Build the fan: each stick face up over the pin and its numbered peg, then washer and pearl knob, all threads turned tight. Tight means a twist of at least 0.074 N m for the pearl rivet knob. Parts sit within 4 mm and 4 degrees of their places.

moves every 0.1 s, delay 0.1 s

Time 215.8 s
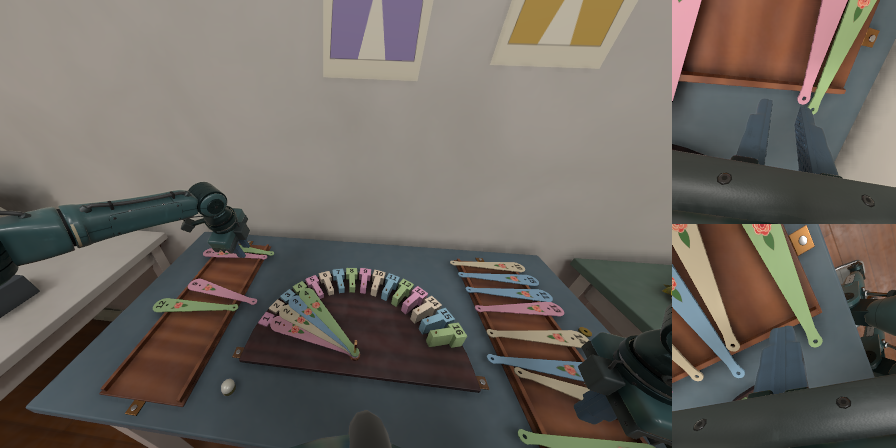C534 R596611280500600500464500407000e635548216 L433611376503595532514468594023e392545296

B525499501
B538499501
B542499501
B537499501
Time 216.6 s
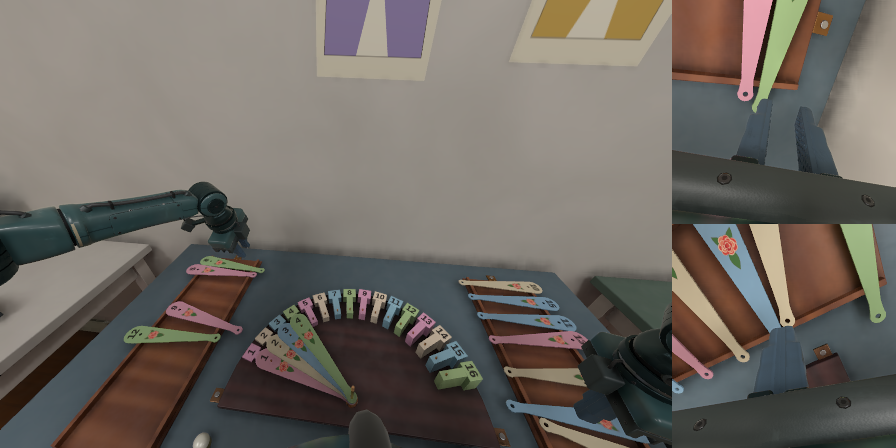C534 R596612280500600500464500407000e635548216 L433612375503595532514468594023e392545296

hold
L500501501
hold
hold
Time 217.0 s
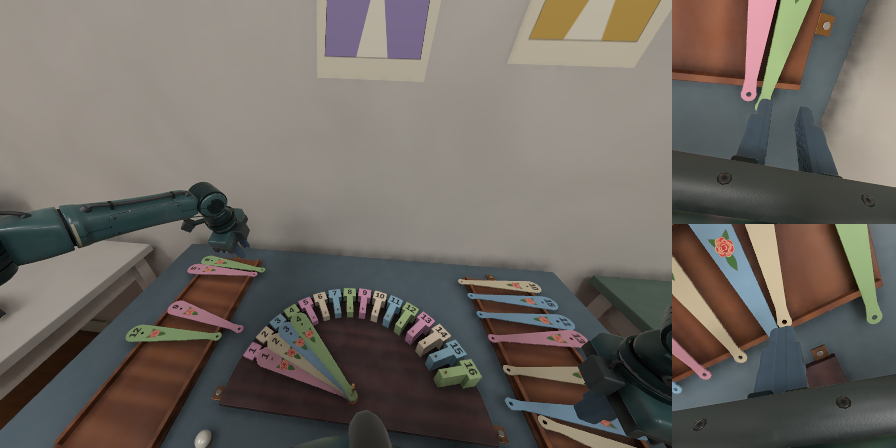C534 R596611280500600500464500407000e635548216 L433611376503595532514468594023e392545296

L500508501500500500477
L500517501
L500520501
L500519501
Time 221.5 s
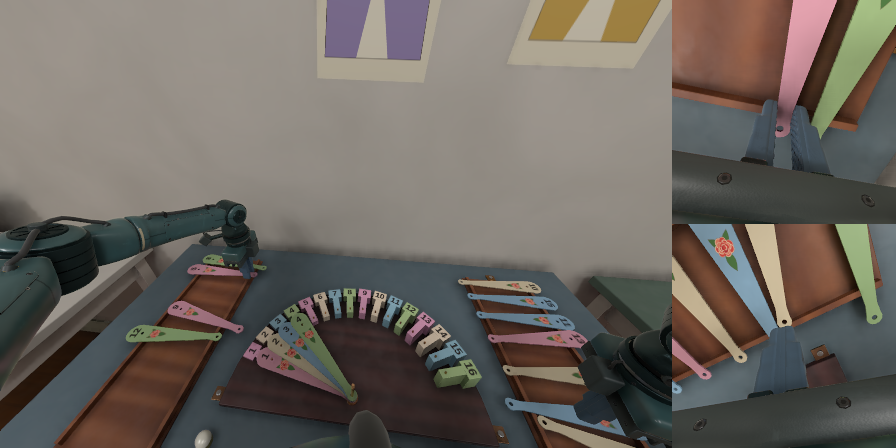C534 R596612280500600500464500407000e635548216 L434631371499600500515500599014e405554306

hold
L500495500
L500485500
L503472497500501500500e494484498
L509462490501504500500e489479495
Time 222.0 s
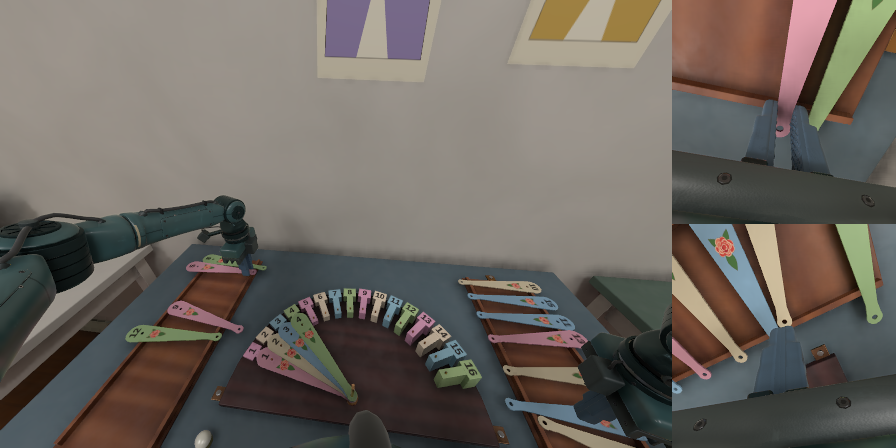C534 R596612280500600500464500407000e635548216 L434627371499600501515500599014e404552305

L517462481501507501500e487479493
L526472473501510502500
L531484468501512502500
L533493465501512501500
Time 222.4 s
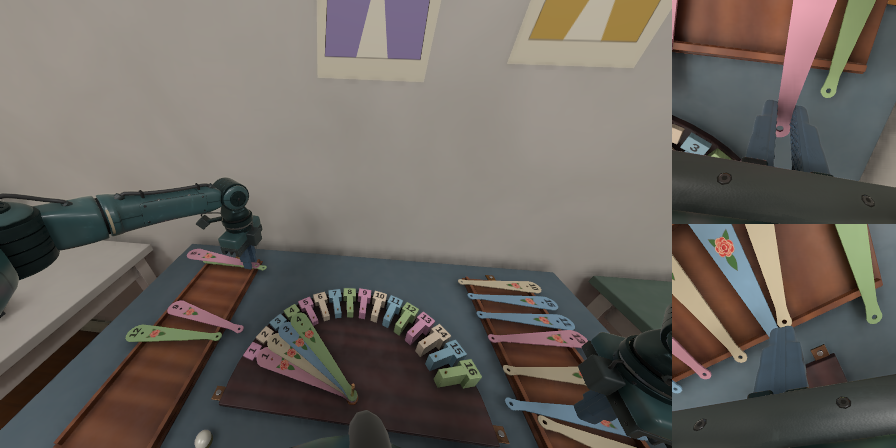C534 R596611280500600500464500407000e635548216 L443612362498600503527498596014e399544303

L535498464502513501500
L535500464502513502500
L535500464501513502500
L535500464501513502500e511497508
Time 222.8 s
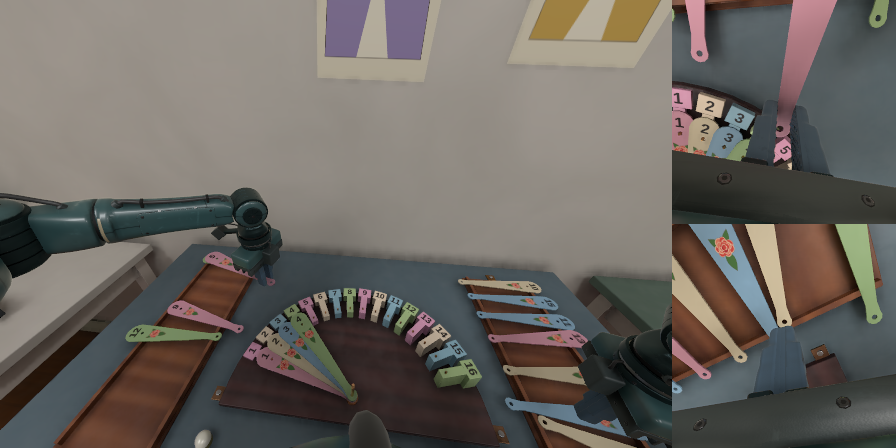C534 R596611280500600500464500407000e635548216 L459611346496600507545496589014e399543302

L535500464501513502500e515495510
L535501464501513502500e519496512
L535501464501513502500
L535500464501513502500
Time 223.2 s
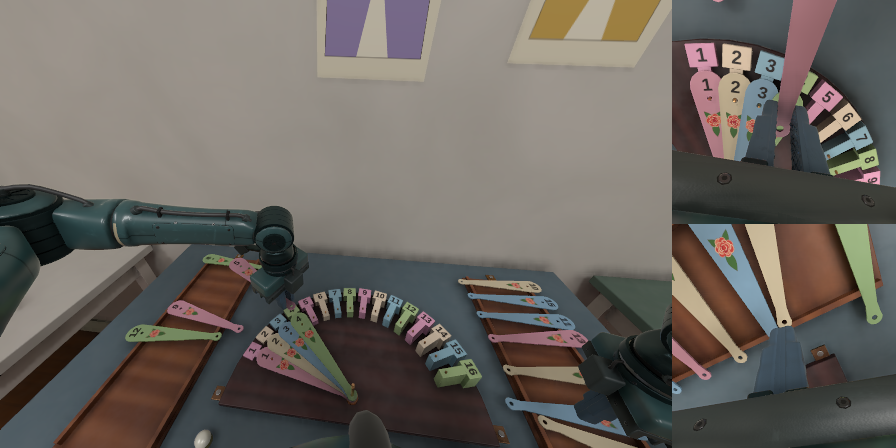C534 R596611280500600500464500407000e635548216 L474611329494599510562496578014e405541306

L535500464501513502500
L535500464501513503500
L535501464501513503500
L535501464501513502500e544498512
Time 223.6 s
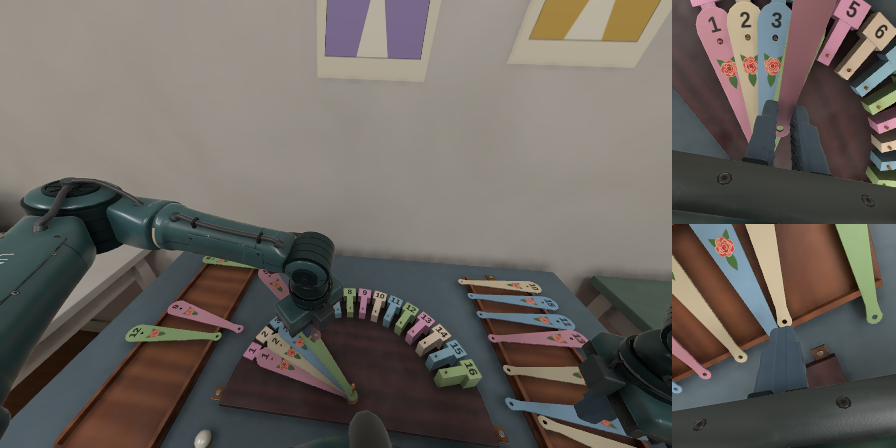C534 R596611280500600500464500407000e635548216 L490611313493599513577498564014e419541313

L533502466501513502500
L530504469501511503500
L523508476500508502500
L514510486500505501500
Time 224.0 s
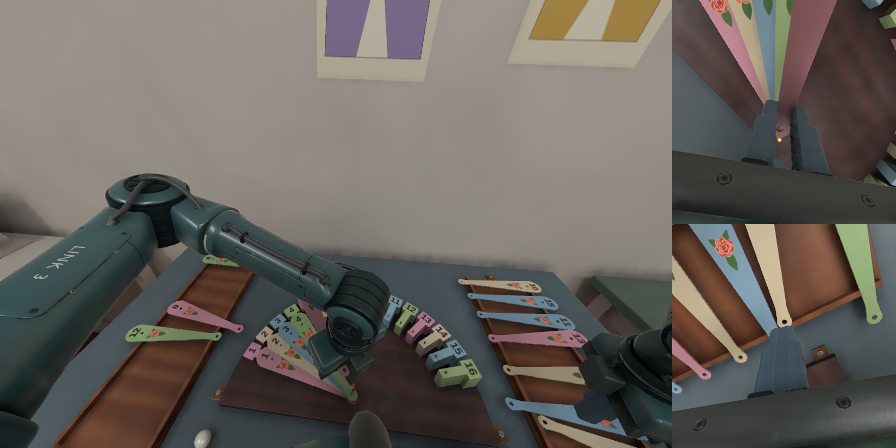C534 R596611280500600500464500407000e635548216 L504613298491598516587500549014e439541317

L506509494
hold
hold
hold
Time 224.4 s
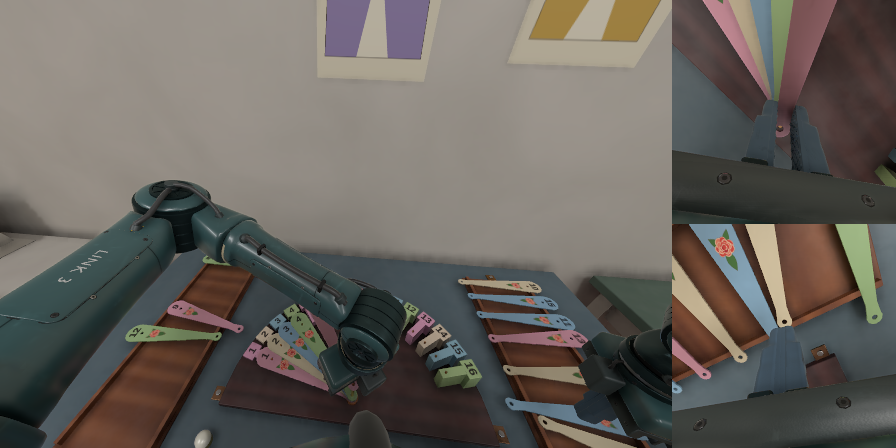C534 R596611280500600500464500407000e635548216 L507616296491598516589500546014e446544317

R510508501504500498500 L500501500500501500500
R520516501509500497500e496505475 L500502500
R522519500510500497500e494506472 L500505500
R520518501510500496500 L500508500
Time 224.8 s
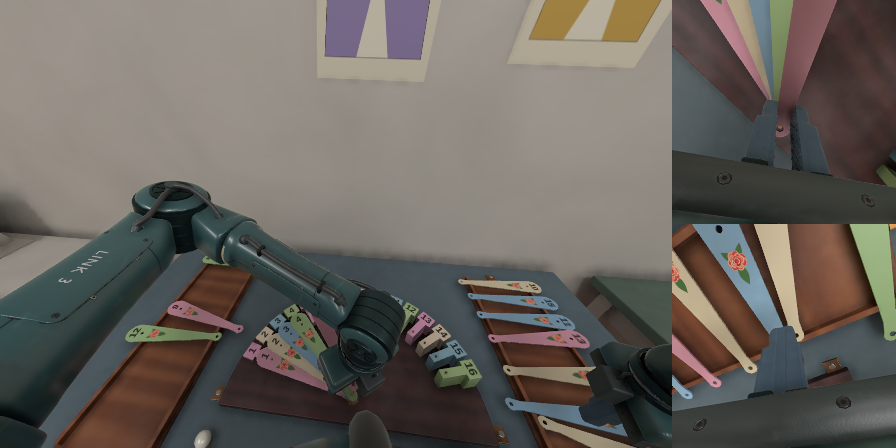C534 R601616280502600509464509407000e634550210 L507616296491598516589500545014e445544317

R517518503510500496500 L500509500
R516518502510500496500e495499483 L500508500
R513518502510500496500e497494487 L500505500
R509516502510500496500e498492492
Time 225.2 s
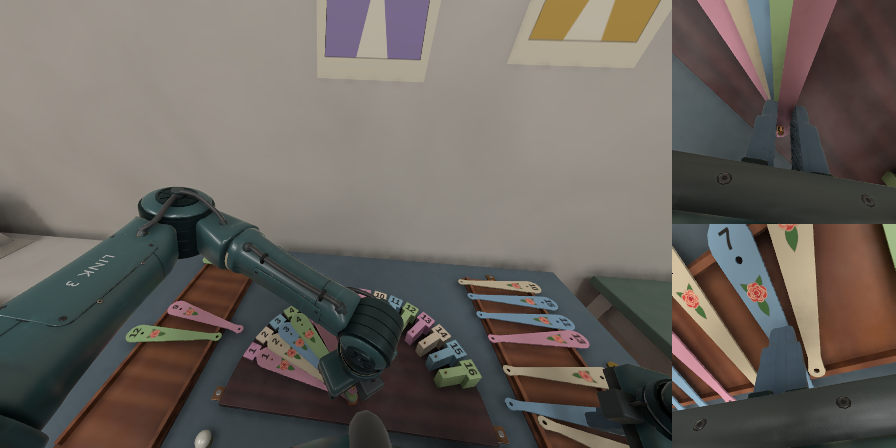C534 R609624281508597524465525410000e632551201 L507620296491598516589501545014e446546317

R504512501e500495498
R501508500502500499500e501497502
R500504501e502496504
R500501501e502495504
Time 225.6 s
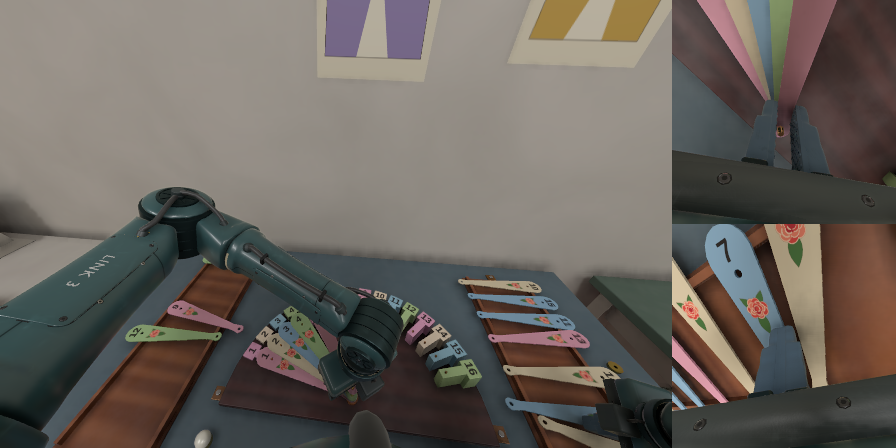C534 R610629282511594531466533412000e632549200 L507620296491598516589500545014e446546317

R501500503
R502500506
R502500506
R502500505
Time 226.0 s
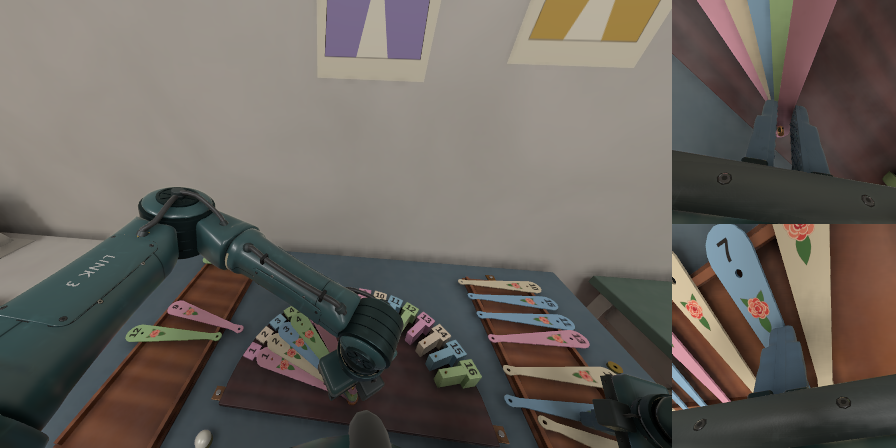C534 R611629283511594531466533412000e632547202 L507620296491598516589500545014e446546317

R501498502
R498495500499500501500
R486496498494500502500
R474498495489500504500
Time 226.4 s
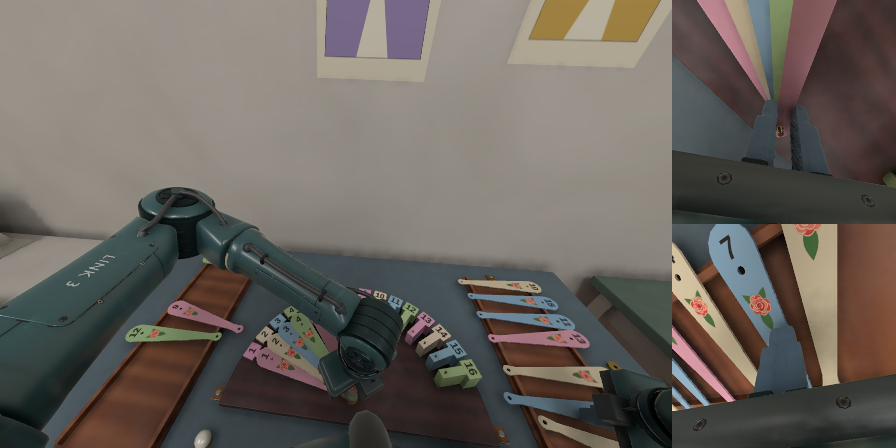C534 R610628284510595529465531411000e633547203 L507620296491598516589500545014e446546317

R470499494487500505500
R474499494487500505500
R480499495487500505500
R485498496487500505500
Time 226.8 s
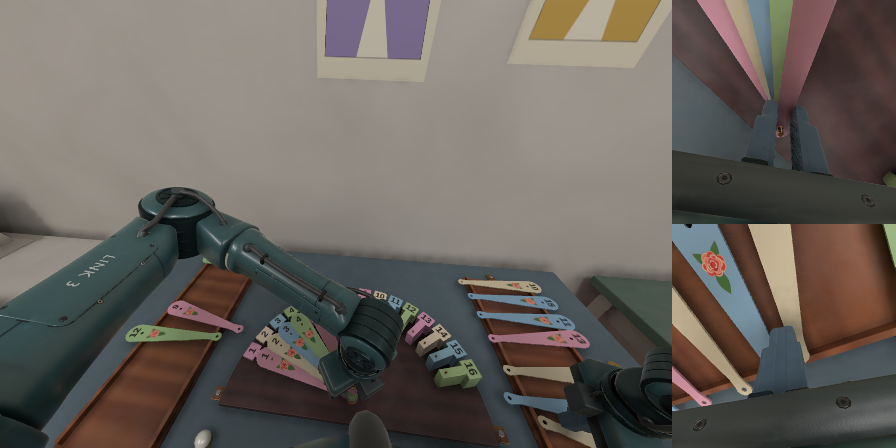C534 R598627281503599510464510407000e635547215 L507620296491598516589500545014e446546317

R492498498492500504500
hold
hold
R500500500
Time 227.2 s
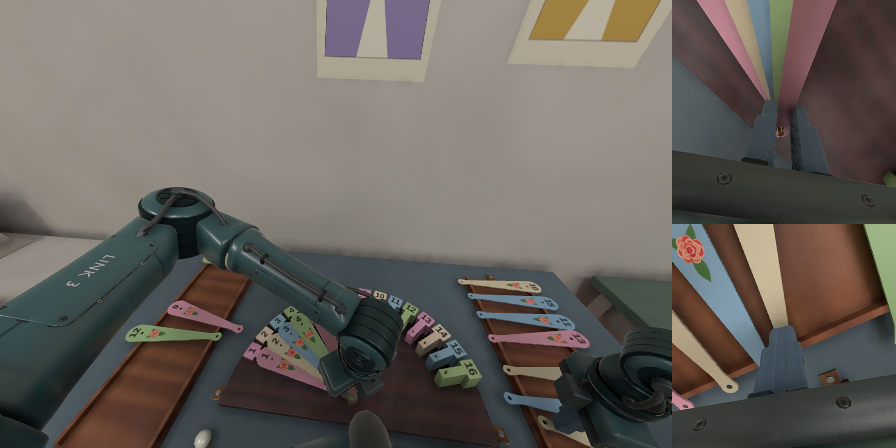C534 R595627281499600500464500407000e636547221 L507620296491598516589500545014e446546317

hold
R500501500500500500521 L500504500498500498500
R500502500 L500512500494500496500
R500503500 L500516500491500495500
R500503500 L500516500491500495500
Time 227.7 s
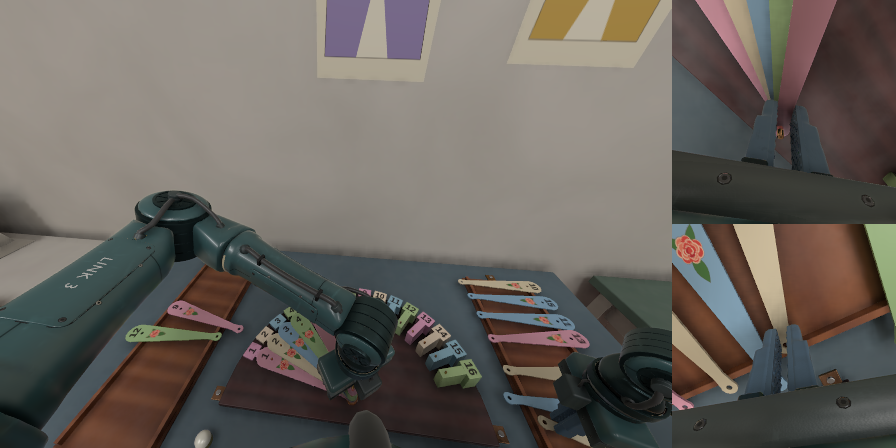C534 R595627281499600500464500407012e636547221 L507623296494599512589500545014e443549317

R500502500 L500512500493500496500
R500502500 L500508500495500497500
R500503500 L500504500
R500504500 L500501500499500500500
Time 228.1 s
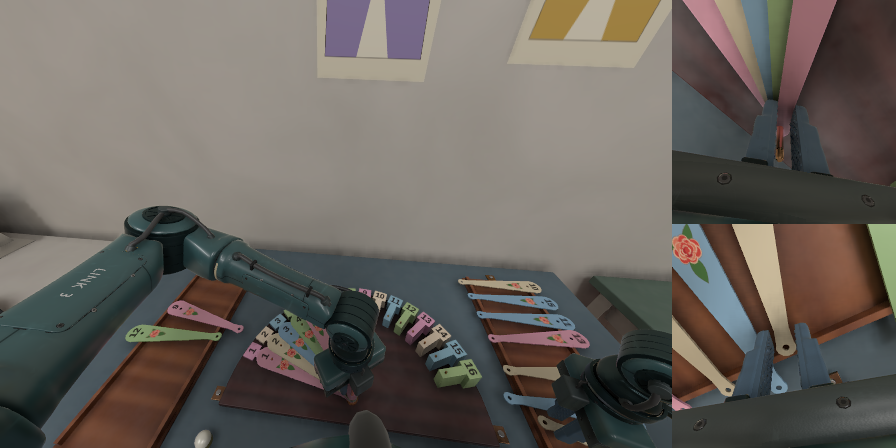C534 R595628281499600500464500407021e636547222 L507628296500600501589500545014e437554316

R500504500
R500504500
R500504500
hold
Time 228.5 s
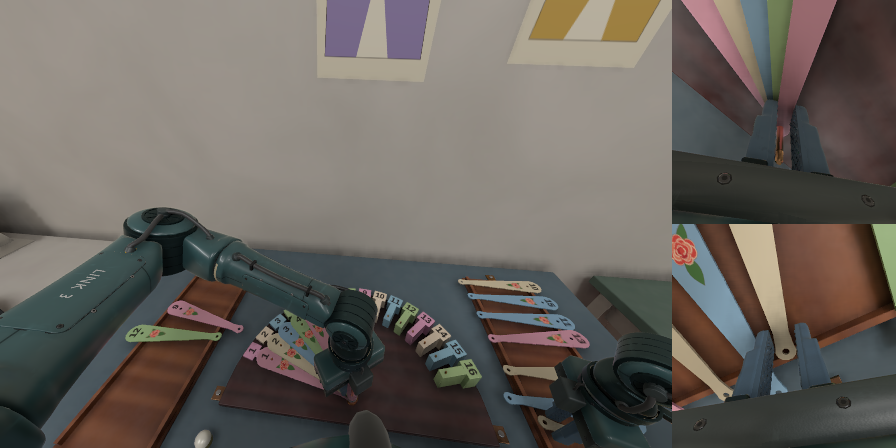C534 R595630280499600500464500407021e636547222 L507628296500600500589500545014e437554316

hold
hold
R500500500500499500479 L500500500500500500511
hold
hold
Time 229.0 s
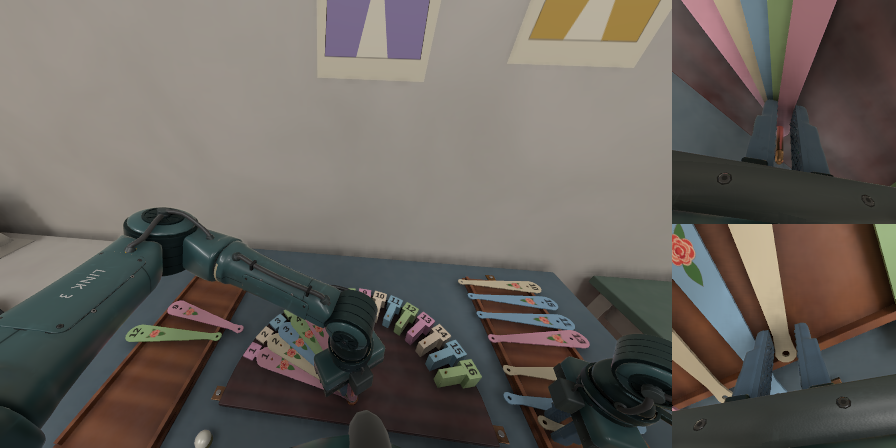C534 R595630280499600500464500407019e636547223 L507628296500600500589500545017e437554316

hold
L500495500
L500487500e499490501
R500494500 L499476502e498483501
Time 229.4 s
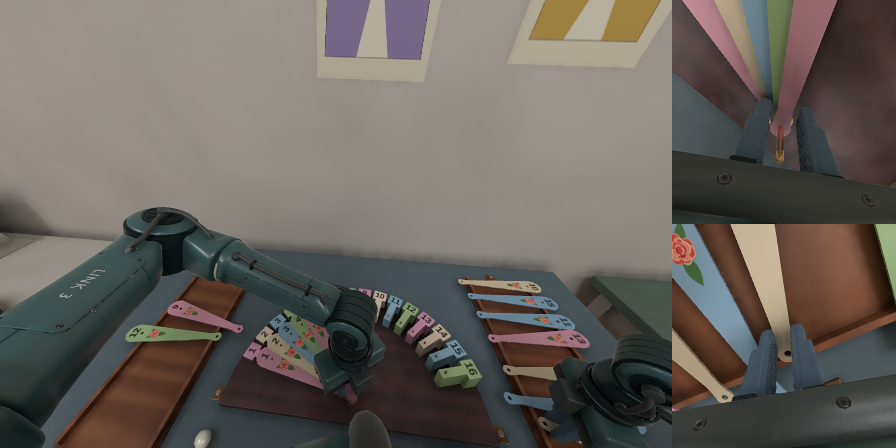C534 R595630280499600500465500406014e636547223 L507628296500600500589500545025e437554316

R499484500 L497465503500499500500e492478501
R494471502501496500500 L490466511500496500500
R485461506501489500500 L480477524500493500500
R475462511501482500500 L473488533500491500500
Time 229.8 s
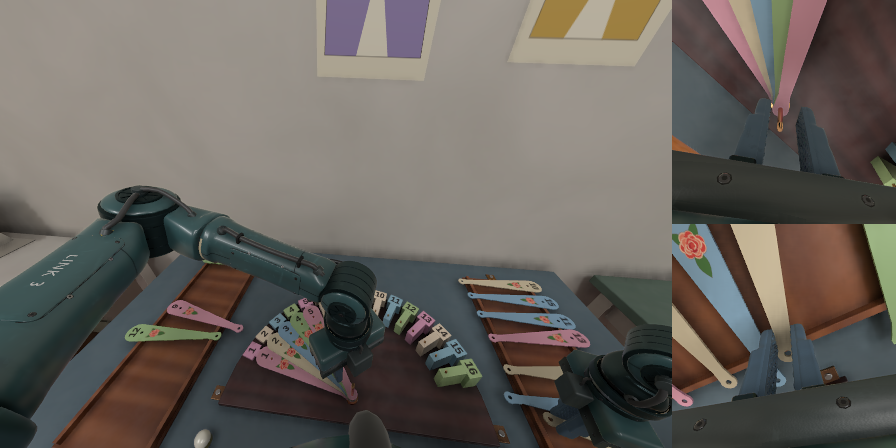C534 R594623281498600501467501406014e636547220 L505614299500600500588500548025e433545317

R468474515501476500500e500491533 L470495536500489500500
R464486516502473500500e498489541 L471498536500489500500
R463494515502472501500 L471500536500489501500
R463499514502472501500 L471501535500489501500
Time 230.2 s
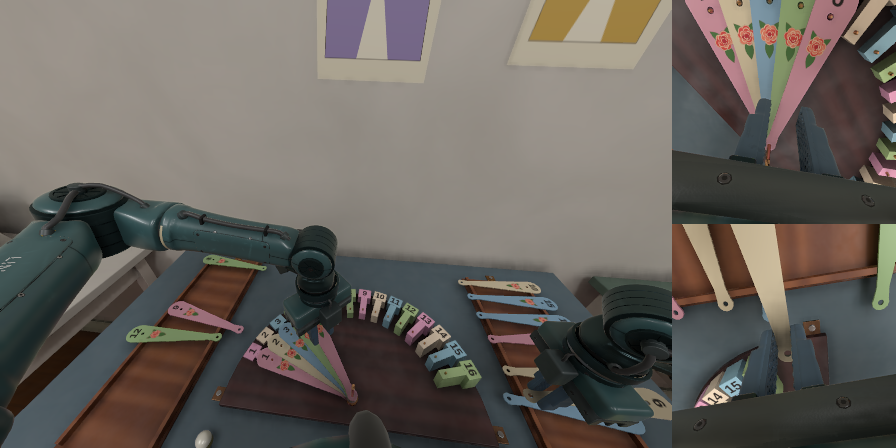C534 R581612286498600503501503400014e636545233 L492612314501600500579499561025e418543313

R463500513503473500500 L471501535500490500500
R462499512503473499500e486490545 L471500536500490500500
R462500511503472499500e482489545 L471500536500489500500
R463500509503472499500 L471500536501489500500
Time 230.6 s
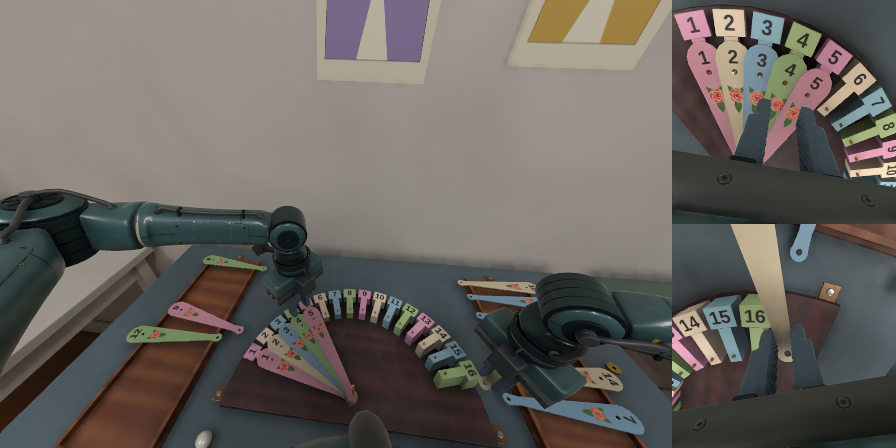C534 R564612292497600506542507410014e631542253 L479612330500600500568500573025e409544308

R462500507503473499500 L471499536501489501500
R462499506503473499500 L471499535500490501500
R462500505503472499500 L471500535500490500500e497498498
R462500504503473498500 L472500536501489500500
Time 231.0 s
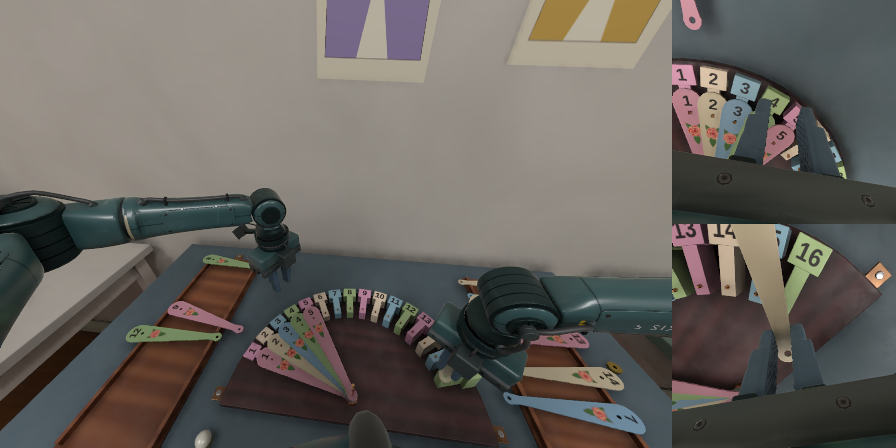C534 R548611295496600509576509436014e621540271 L466611346499600500555501583025e404544306

R461500502504473498500e465493534 L472500537501489500500
R461499500504473498500e466493530 L471501535500489500500
R461499499503472497500 L471502535500489500500
R462500498503473497500 L472506535501490500500
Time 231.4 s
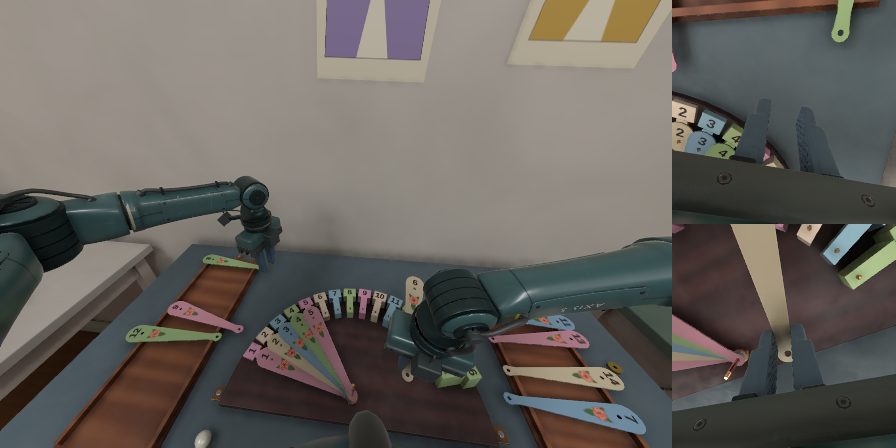C534 R531611296495599512596508474014e607537286 L453611362500600500540500592025e405544306

R462501498504473497500 L473512534501490500500
R465503497504475497500 L478519528501492500500
R470504498503479497500 L486526519501495500500
R478506498502485498500 L494527510500497501500
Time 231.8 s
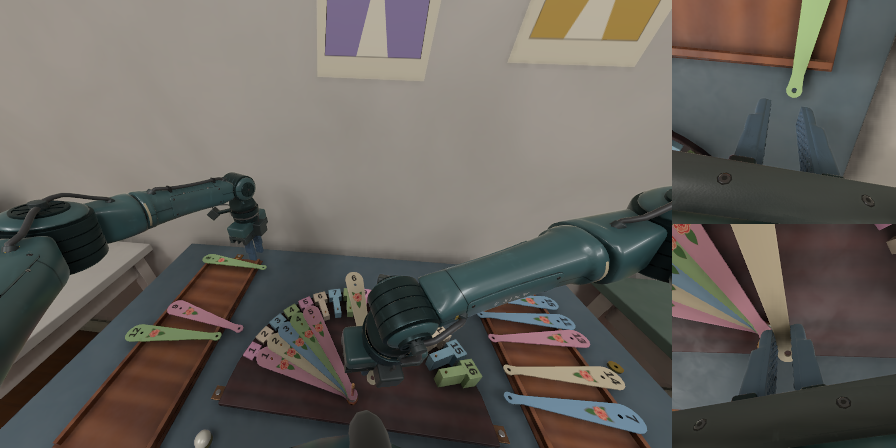C534 R514611295495599515599503515014e589536296 L441616376500600500526500596025e410548309

R486509498501491499500 L498521504
R493508499501495500500 L500512500e503502501
hold
L501500500
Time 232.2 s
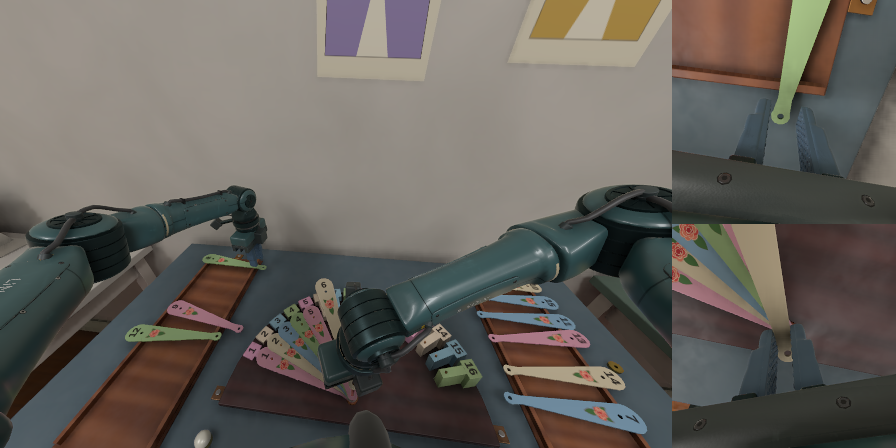C534 R507614294494598517595500532014e581538299 L439625379499600500524500597025e414552310

hold
hold
R500503500
R500506501
R500508501
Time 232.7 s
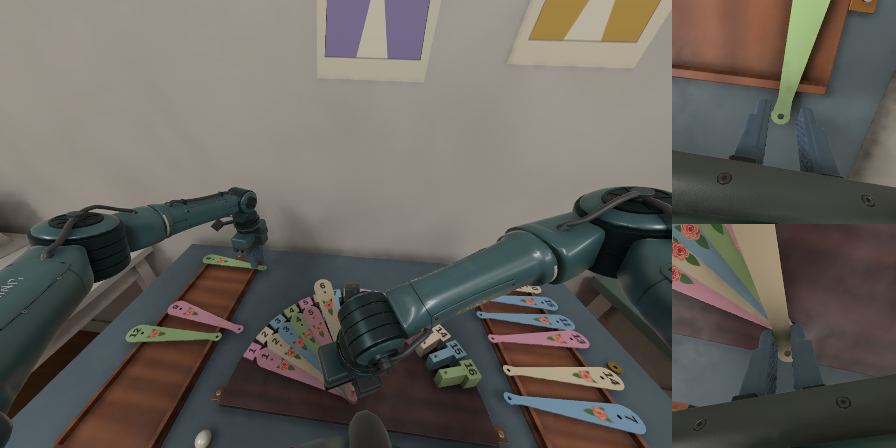C534 R507615294494598517595500532014e581539300 L439626379499600500524500597025e414552311

R500508500
R500508499
R500508499
R501505499
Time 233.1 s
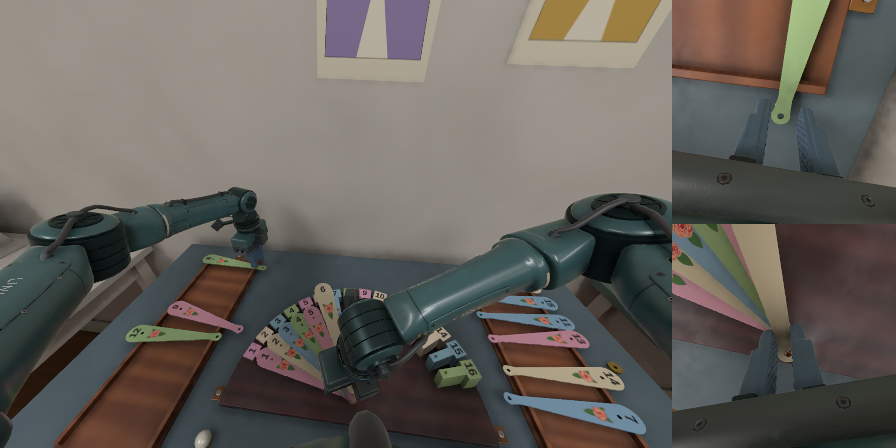C534 R507619295494598517595500532014e581541300 L439626379499600500524500597025e414552311

R500502499
hold
hold
R500507499495500498500
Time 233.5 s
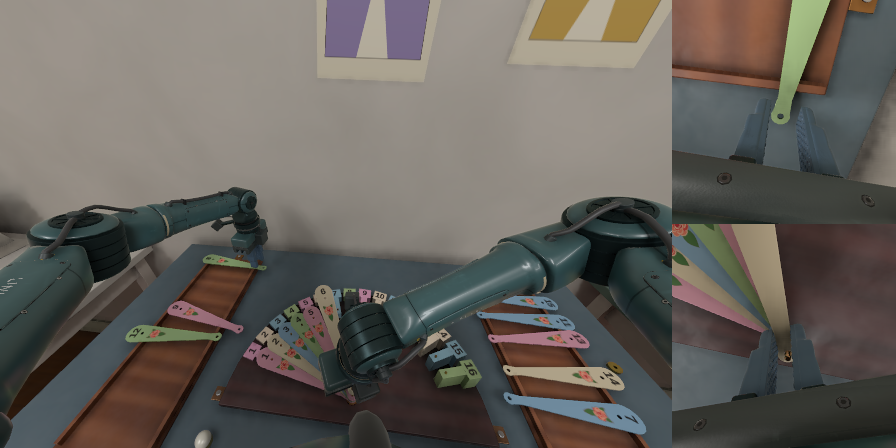C534 R507620295494598517595500532014e581542300 L439626379499600500524500597025e414552311

R500513500490500497500
R500515500489500496500
R500513500491500497500
R500509500494500498500
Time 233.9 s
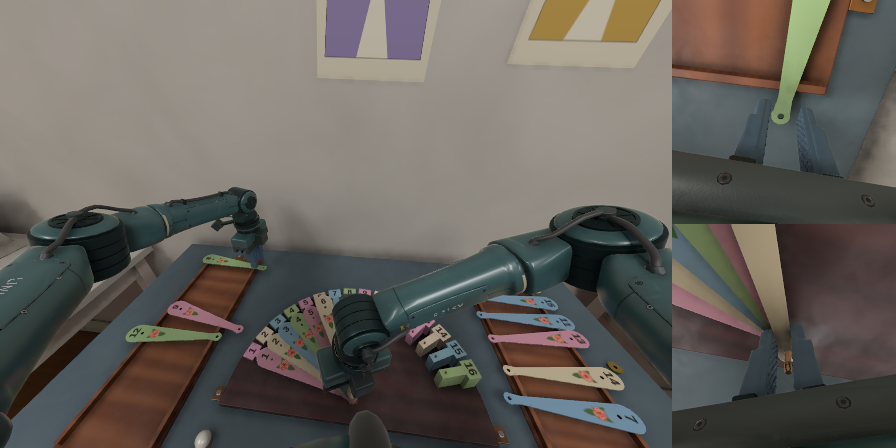C534 R507625295499600504595500532014e579545300 L439626379499600500524500597025e414552311

R500505500496500499500
hold
hold
R500501500500500500511
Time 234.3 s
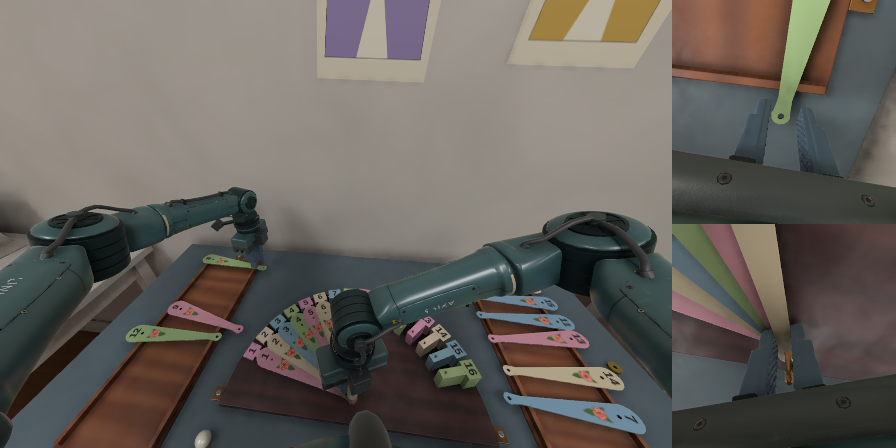C534 R507627295500600499595501532014e578547301 L439626379499600500524500597025e414552311

hold
hold
hold
R499499500
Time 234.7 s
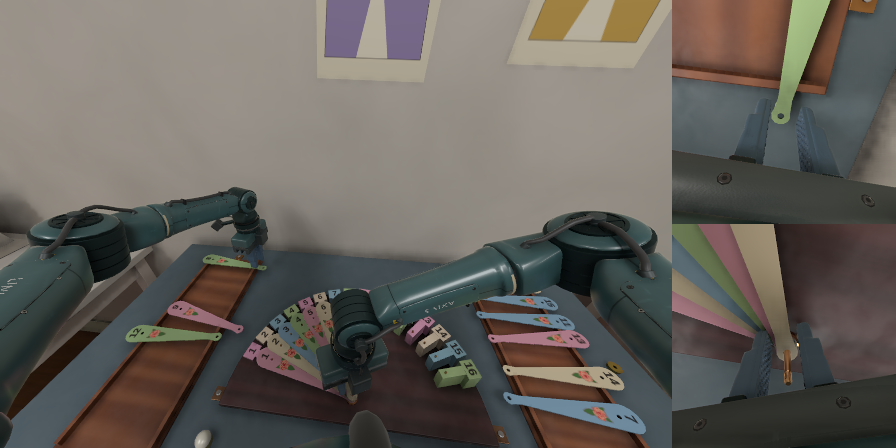C534 R507627295500600499595501532024e578547301 L439626379499600500524500597025e414552311

R499489500
R501477500500501500500
R510467500500507500500
R519464499500514500500
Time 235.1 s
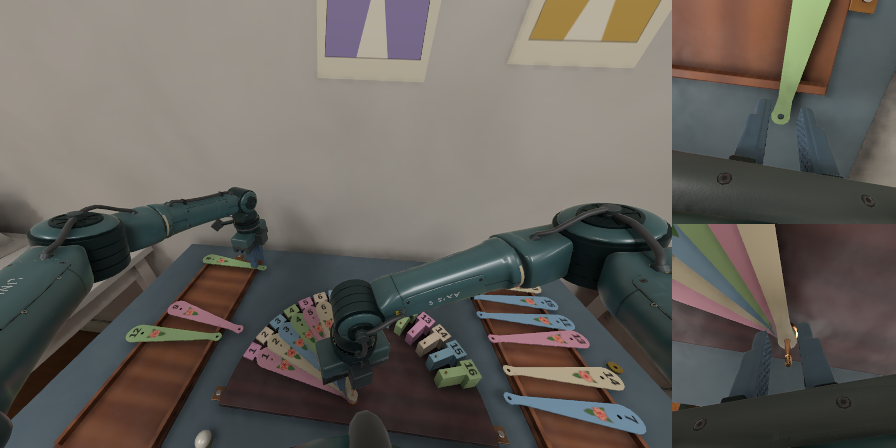C534 R508620295500600499595501530025e579544300 L439626379499600500524500597025e414552311

R529474498500521500500
R536488498500527500500e537488483
R539496498500529500500
R540498498500529500500
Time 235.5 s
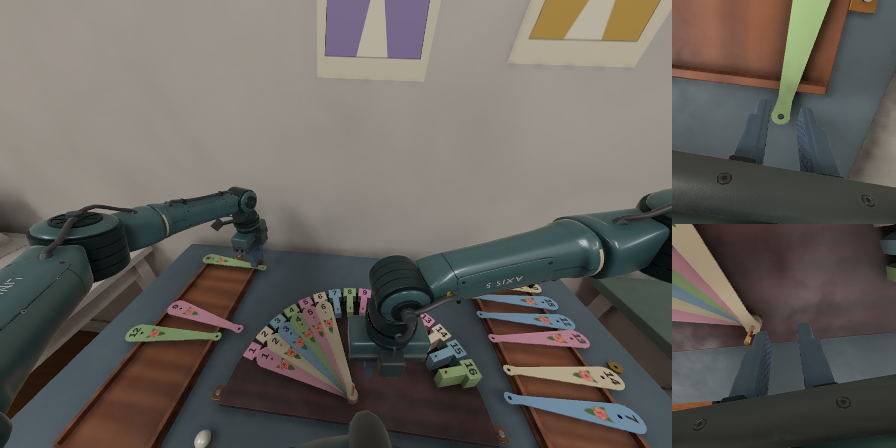C534 R521610294499600499600501495025e593536295 L439625379499600500524500597025e414552311

R540500498499529500500
R539501498499529499500
R539500498500529499500
R539500498500529500500e534499466
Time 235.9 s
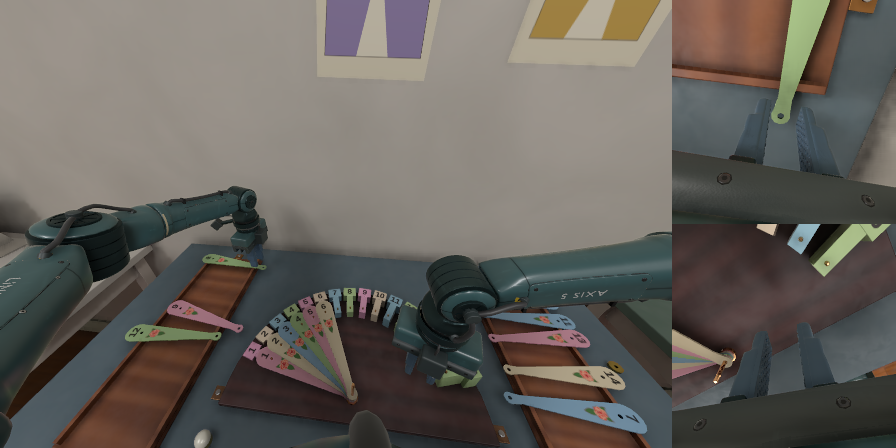C534 R539610293499600499588500452025e610536283 L439625379499600500524500597025e414552310

R539500497500529500500
R539501497500529499500
R539501498500528499500
R540500498500528500500
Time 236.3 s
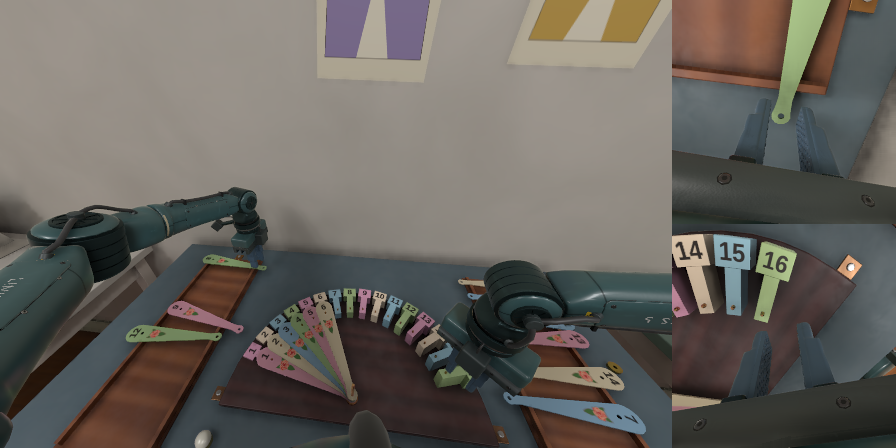C534 R556611292499600499558500418025e624538267 L439626379499600500524500597025e414552311

R540500497500529500500
R539502497500529499500
R538507498500528499500
R537512498500527500500
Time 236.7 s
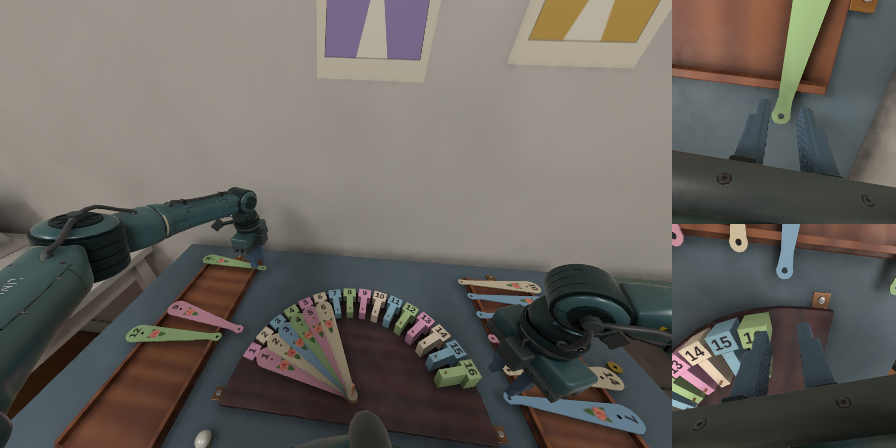C534 R574611291498600500517500401025e633541248 L439626379499600500524500597025e414552311

R531521498500523500500
R523528498500517499500
R512526499499508499500
R504519500500502500500
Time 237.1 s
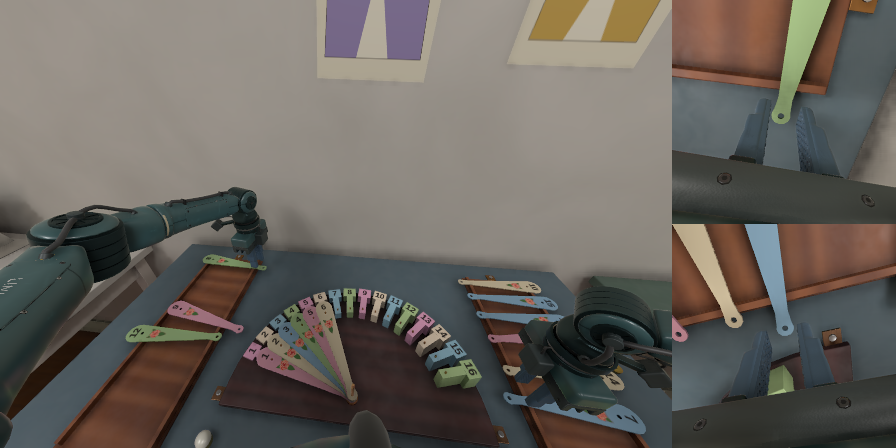C534 R586621290499600500485500401025e635545237 L439626379499600500524500597025e414552311

R500510500
hold
hold
R500504500e500498505
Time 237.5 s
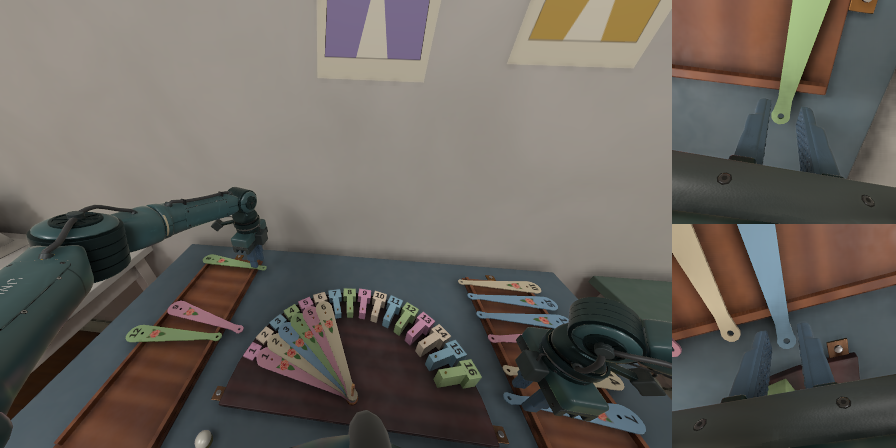C534 R586625290498600500485500401025e635546237 L439626379499600500524500597025e414552311

R500508500
R500509501
R500508500
R500507500
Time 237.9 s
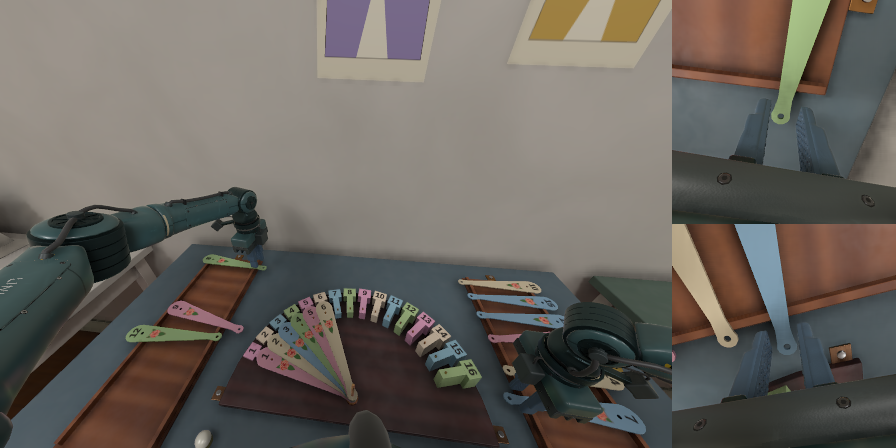C534 R586628290499600500485500401025e635545239 L439626379499600500524500597025e414552311

R500506500
R500504500
hold
hold
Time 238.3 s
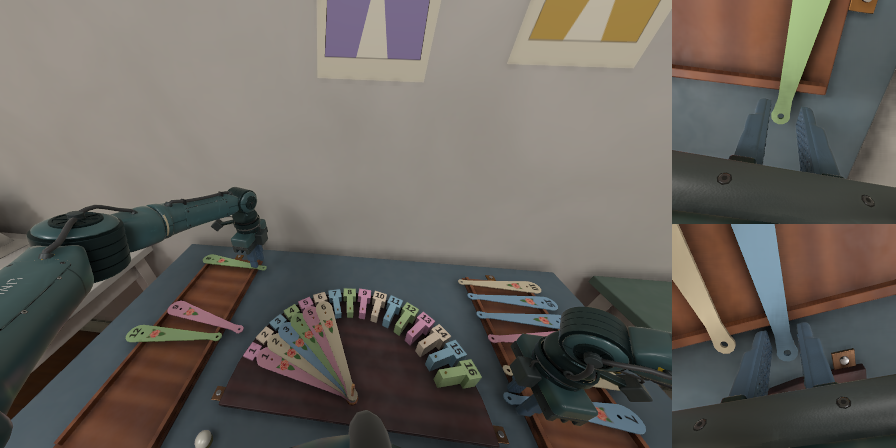C534 R586631290499600500485500401025e635546240 L439626379499600500524500597025e414552311

hold
R500500500500500500475
hold
hold
hold
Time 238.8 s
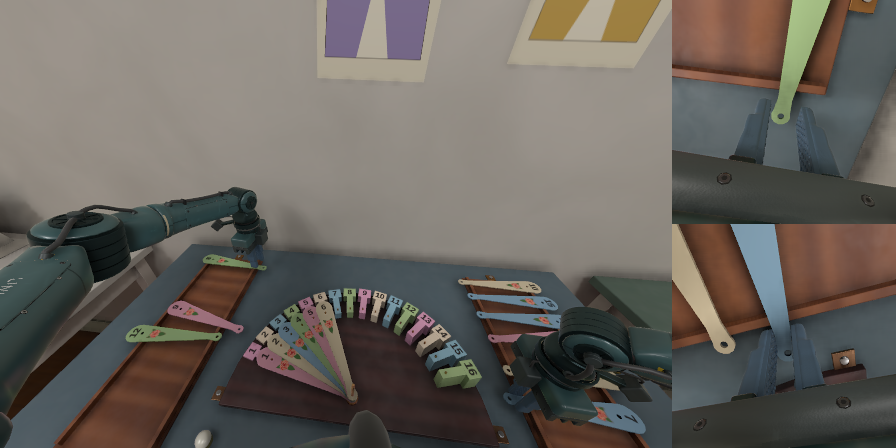C534 R586631290499600500485500401014e635546240 L439626379499600500524500597025e414552311

hold
hold
R500494500
R499483500
R493471502500496500500
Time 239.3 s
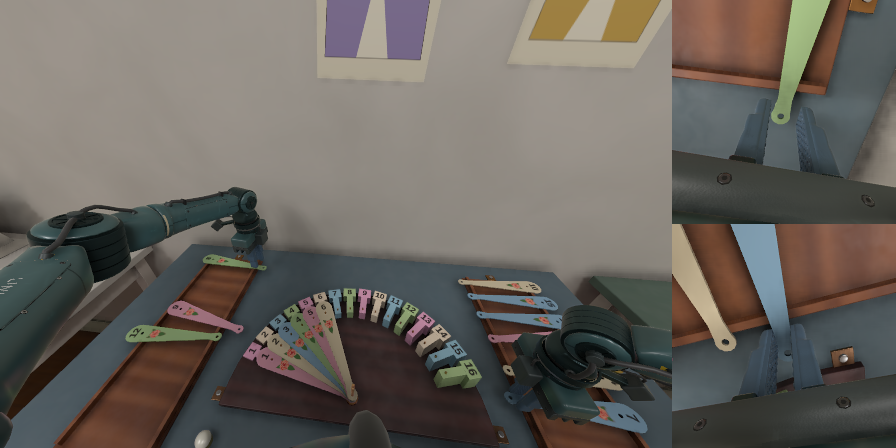C534 R586628290499600500485500401014e635546239 L439626379499600500524500597025e414552310

R483460504501489500500
R473462506502481500500
R465475507502475500500e491486531
R460487508502472499500e488486541
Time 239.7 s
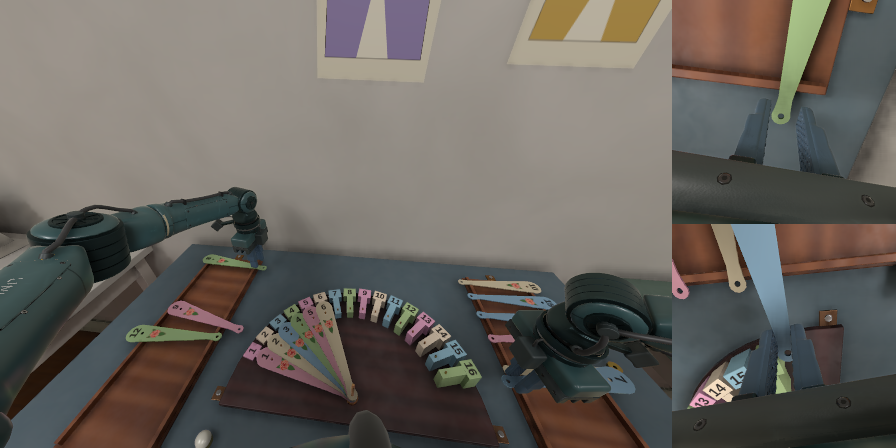C534 R577613292498600503506503400014e634543241 L439626379499600500524500597025e414552311

R458494508503471499500
R458499507503471500500
R459500506503472500500
R459500505503472499500
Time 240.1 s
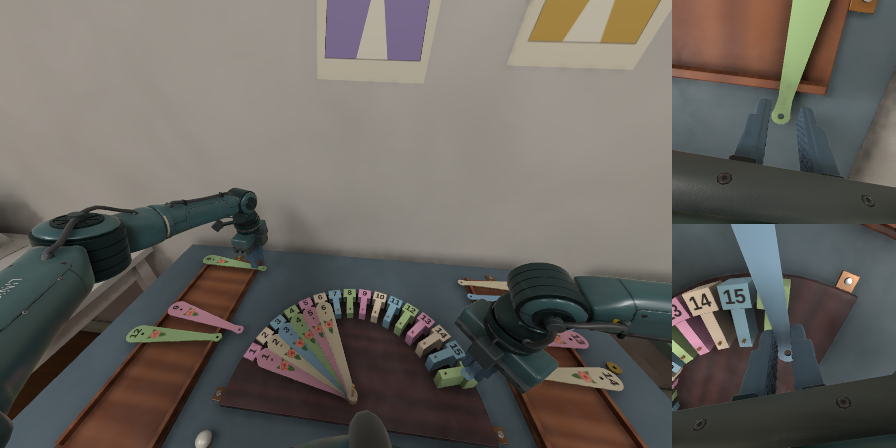C534 R559611295498600506549506413014e628539260 L439626379499600500524500597025e414553311

R458500504503472498500e470494541
R458500503503472498500e467493539
R459499501503472498500
R459499500503472498500
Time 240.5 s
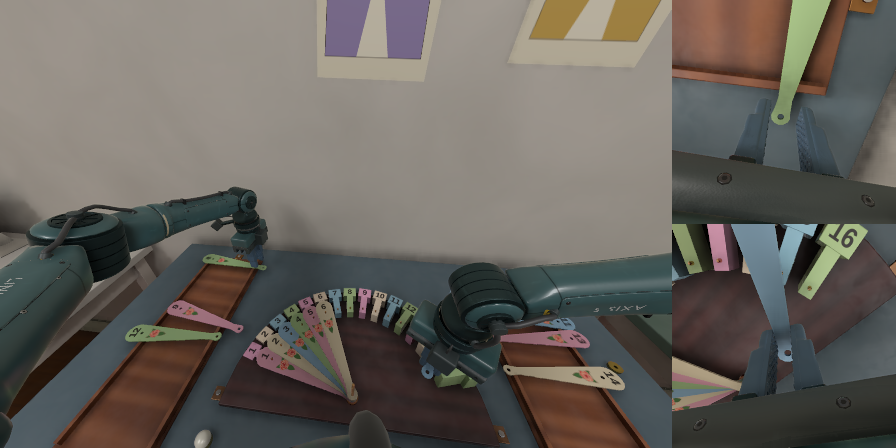C534 R540611297498600509581507442014e615536278 L439625379499600500524500597025e414552310

R458500499504472497500
R458501498504472497500
R458501498503472497500
R462502498503475497500
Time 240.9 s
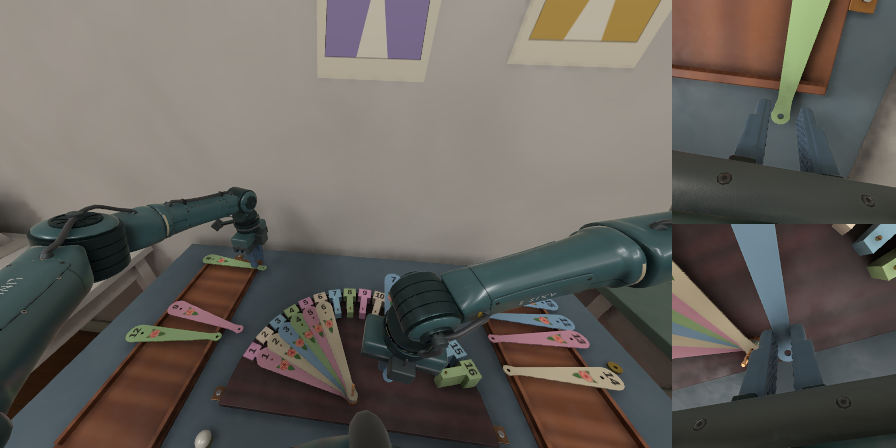C534 R522611296498599514598505483014e598535292 L439626379499600500524500597025e414552311

R467505497503478497500
R475508498502484498500
R485511499501490499500
R494509499e492503503
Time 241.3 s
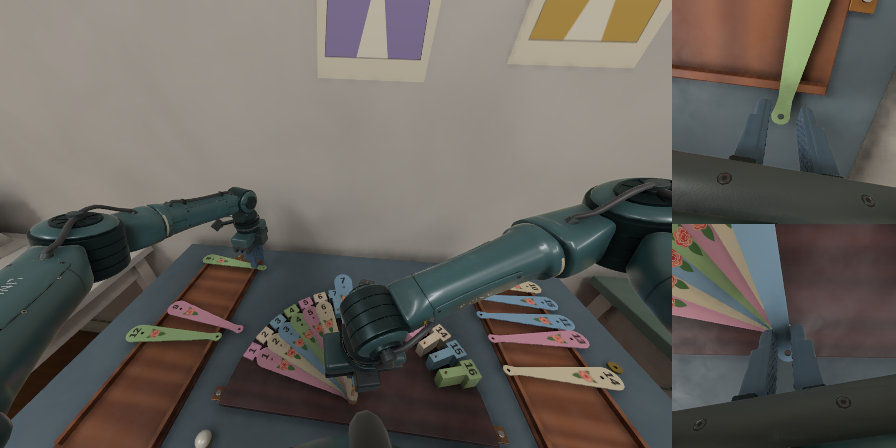C534 R509614295497599517599501513014e582536299 L439626379499600500524500597025e414552311

R499504500500499500500e497498501
Re500498500
R500500500
hold
